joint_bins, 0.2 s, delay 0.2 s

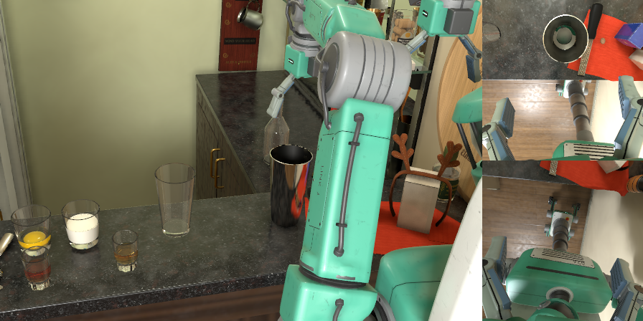R joints 162 -10 61 53 -12 -110 56, 325 53 445, 0 0 -100, 0 -100 0, 116. L joints 158 -11 -3 71 11 -87 21, 528 211 302, 0 0 -100, 34 -94 0, 116. Torso joints 408. Base. Camera -500 485 772, 86 -13 -49, -13 -99 4

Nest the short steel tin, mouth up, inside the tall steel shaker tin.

done
